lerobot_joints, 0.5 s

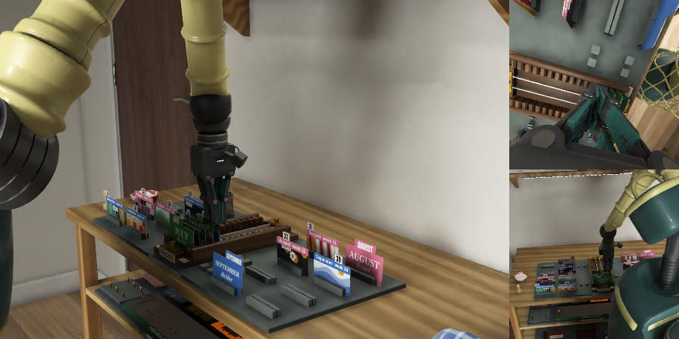R joints 143 5 13 120 -28 -28 -36, 627 -146 103, -1 -1 -100, -93 36 0, 0. Torso joints 603. Camera -486 -1028 541, 80 56 -24, 57 -82 -2
{"j1.pos": 143.3, "j2.pos": 5.4, "j3.pos": 13.4, "j4.pos": 120.0, "j5.pos": -28.1, "j6.pos": -28.2, "j7.pos": -36.0, "grip.pos": 0, "t1.pos": 603.1}

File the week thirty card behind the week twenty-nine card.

{"j1.pos": 143.1, "j2.pos": 5.9, "j3.pos": 13.2, "j4.pos": 120.4, "j5.pos": -28.4, "j6.pos": -26.9, "j7.pos": -36.2, "grip.pos": 0, "t1.pos": 603.1}
